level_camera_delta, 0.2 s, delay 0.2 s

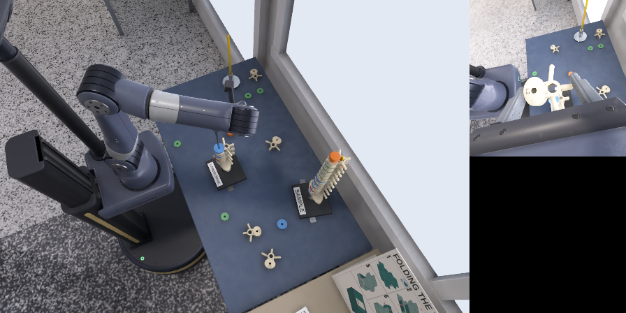R -72 818 533, -33 74 58, 87 0 49, 77. Base. Camera 1287, -3 91 42, 100 3 0

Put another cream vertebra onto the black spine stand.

R499513500500499500490 B500500500
